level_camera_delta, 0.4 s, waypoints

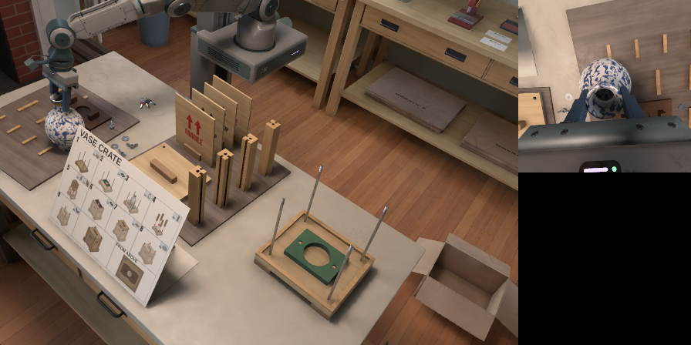R -504 914 1164, -13 98 -15, -77 -1 63, 47. Base. Camera 1095, 9 70 71, 99 -13 0

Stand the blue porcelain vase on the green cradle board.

R500490500500500500494 B500500500
